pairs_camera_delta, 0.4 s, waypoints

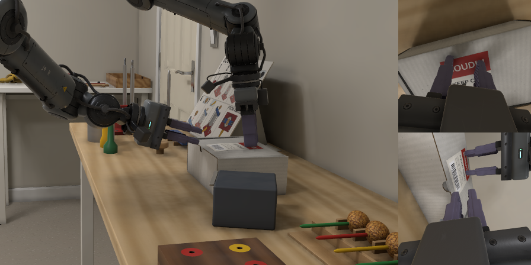R -11 6 1198, 92 24 32, 28 -96 -9, 13. L 120 16 1256, 11 98 15, -15 17 -97, 35. Base. Camera 1186, 3 -98 -17

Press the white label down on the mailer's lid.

R: position x=-22 y=-17 z=-73 rotation rx=+0.1 ry=+0.1 rz=-0.2 grip=+54 | L: position x=-29 y=-4 z=-10 rotation rx=+0.0 ry=-0.1 rz=+0.1 | base forward=+0 left=+0 turn_left=+0.0
